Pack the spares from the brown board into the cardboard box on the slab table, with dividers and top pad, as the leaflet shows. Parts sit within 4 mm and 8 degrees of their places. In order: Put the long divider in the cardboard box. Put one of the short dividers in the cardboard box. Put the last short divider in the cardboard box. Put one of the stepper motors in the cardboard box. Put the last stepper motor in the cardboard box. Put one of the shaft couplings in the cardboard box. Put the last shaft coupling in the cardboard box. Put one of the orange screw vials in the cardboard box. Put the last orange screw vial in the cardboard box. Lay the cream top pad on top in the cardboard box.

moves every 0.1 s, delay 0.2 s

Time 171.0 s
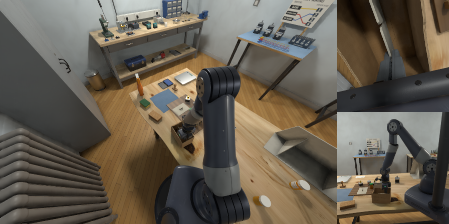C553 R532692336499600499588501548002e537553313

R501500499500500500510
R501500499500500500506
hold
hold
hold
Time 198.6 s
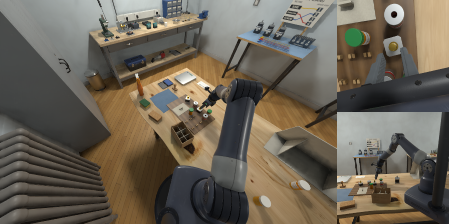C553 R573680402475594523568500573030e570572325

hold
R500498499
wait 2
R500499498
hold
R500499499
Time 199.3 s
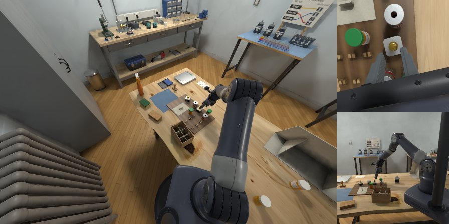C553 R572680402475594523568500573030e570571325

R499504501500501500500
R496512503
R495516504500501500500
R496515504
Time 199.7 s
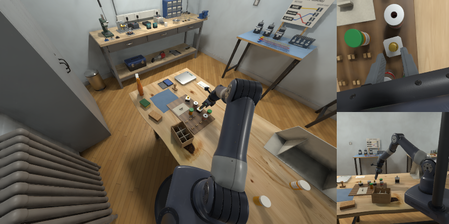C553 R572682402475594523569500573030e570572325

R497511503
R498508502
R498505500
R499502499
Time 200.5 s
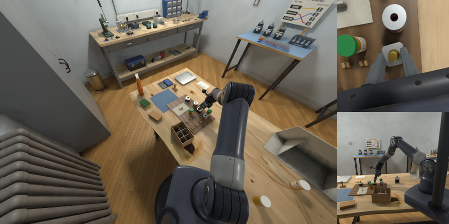C553 R570689404475594523569500572029e569578328

hold
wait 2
R500489499
R500477499
R500461499
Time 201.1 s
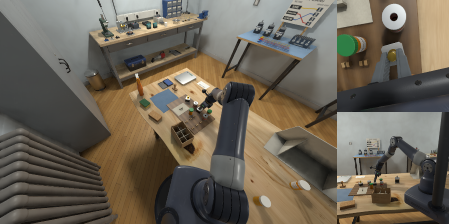C553 R570689404475594523569500572015e569578328

R500452498500499500500
R496449492500496500500
R491454485500491499500
R485468477499486498500
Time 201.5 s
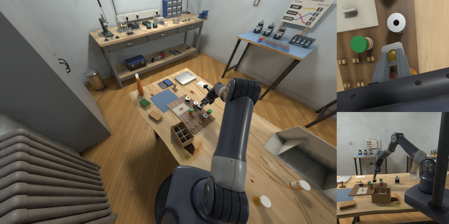C553 R570675404475594523569500572015e568569324

R481482472499483497500
R480492469499482498500
R480495469499481498500
R479497469499481499500
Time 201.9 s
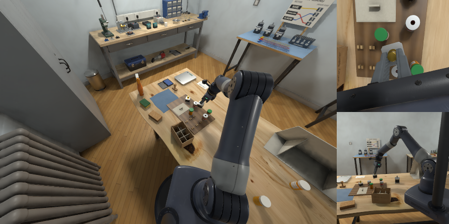C553 R564661395475595518554499584015e564557316

R479497469499481499500
R480498468499481499500
R480498468499482500500
R480499468499481500500
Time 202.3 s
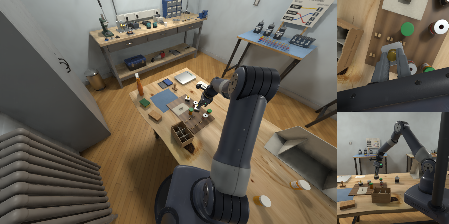C553 R555660382473596509528499596015e559551311

R479499469499481501500
R479499469499481501500
R480499469499481501500
R480500469499482502500
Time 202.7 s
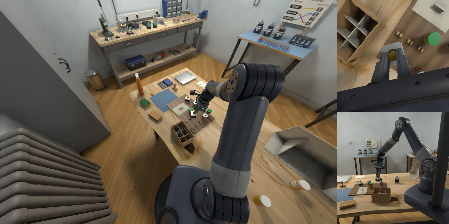C553 R546660369472596500500500600015e555546307

R480500469499482503500
R481500470500482503500
R482500471500483503500
R486500477500486502500
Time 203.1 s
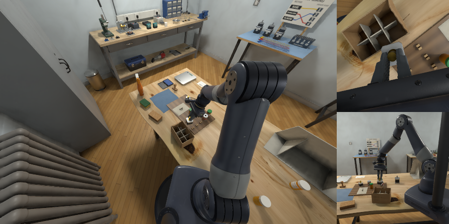C553 R537660356471595491473501596015e551543303

R490500483500490502500
R495499491500495501500
hold
hold
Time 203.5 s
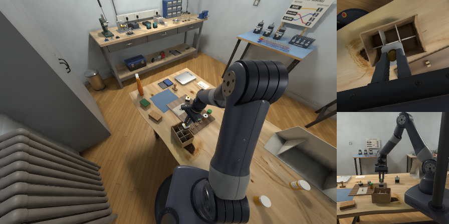C553 R531661346470594485453500588015e549541300

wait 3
R501499500
hold
R501499499
hold
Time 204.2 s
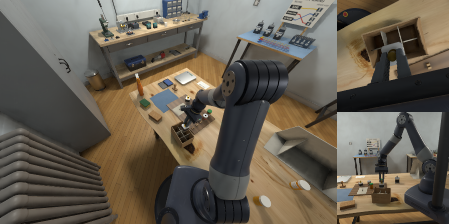C553 R530661345470594484452500588015e548541300

hold
R491501492
R481505486
R480507485500501500500
R485508489
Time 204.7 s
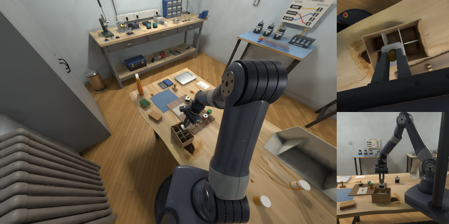C553 R529662344470594484452500588015e547541300

R492510493
R498512497
R500513499
R500514499
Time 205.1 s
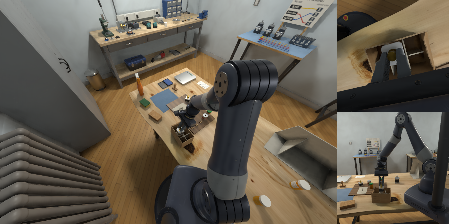C553 R522667340470594484453500588015e544541300

R500514499
R501513499
R501514499
R501517499
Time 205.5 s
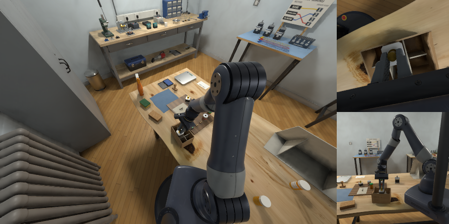C553 R522673339470594484453500588015e543545305

R501520499
R501522499
R500521499
R500518499
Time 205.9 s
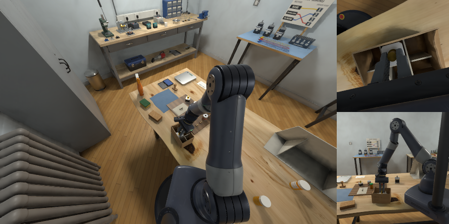C553 R522682339470594484453500588015e543550311

R501513499
R501508499
R501503499
hold
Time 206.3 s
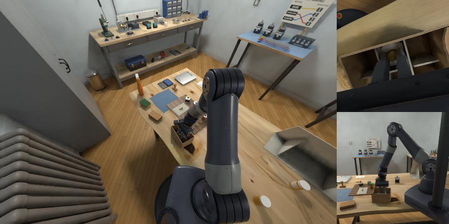C553 R522690339470594484453500588015e543556316

hold
R500499499500500500510
R500500499500500500506
hold
R501499500
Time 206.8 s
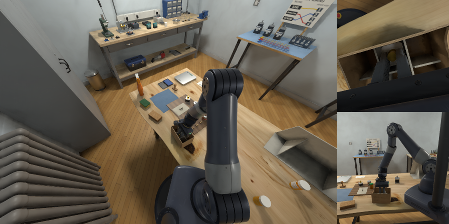C553 R522690339470594484453500588019e542556317

R501498500
R501491499
R501482498
R500471498
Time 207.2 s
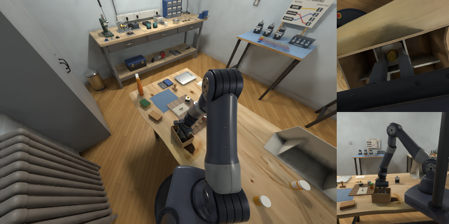C553 R522690340470594484453500588021e542556317

R500462500500501500509
R503460507501506498500
R505465514502511496500
R506478519503514496500
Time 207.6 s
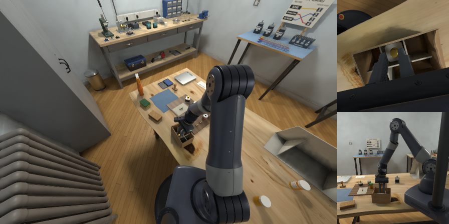C553 R522679340470594485453500588022e543548309

R506490523504517495500
R507496524505518495500
R506498523505518496500
R507499523505518496500
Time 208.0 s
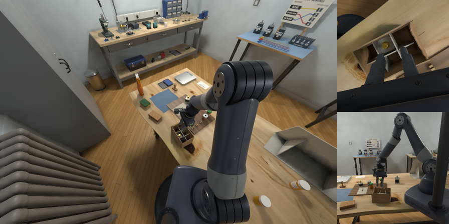C553 R524669348474597494472498596030e544543302

R507499524506518496500
R507499524506518497500
R506499523506518498500
R506499523506517499500
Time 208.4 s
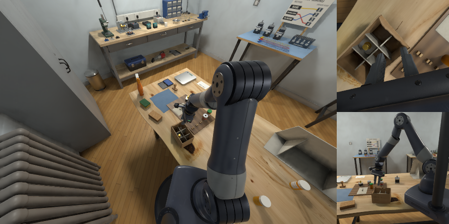C553 R527668358481598508499492600030e543543303

R507498523506517499500
R508498523506518500500
R507499523506519501500
R507499523505519501500
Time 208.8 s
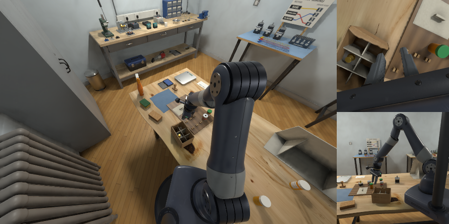C553 R529668369487597520525483595030e543544304

R507499524505518502500
R507500524505518502500
R507499524504518503500
R507499523503518503500
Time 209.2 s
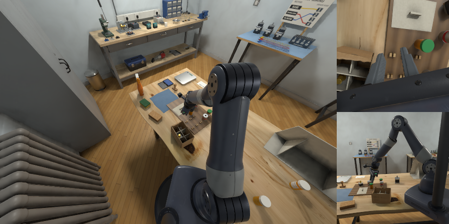C553 R532668378492595530548478585030e542547307

R507500523503518504500
R507501523503519504500
R507501523502519504500
R507501523501518505500
